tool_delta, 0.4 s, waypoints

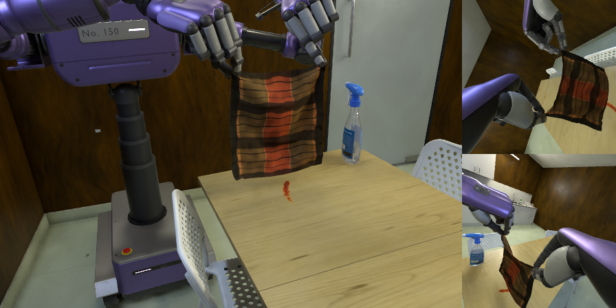R -8 147 901, 41 91 8, 72 -27 -65, 0, tips 27 68 216, 29 94 218, 12 79 110, -18 75 98, -39 73 89. L 240 147 983, 41 84 -36, 29 26 92, 0, tips 25 -71 219, 28 -94 221, 11 -78 110, -17 -75 98, -39 -73 89. Camera 1272, -2 40 92, 100 6 0

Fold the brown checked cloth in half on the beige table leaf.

R481491549t500507498i501492497m500500500r500501500l501500500 L517514548t503482494i503518494m500500500r499500500l501500500
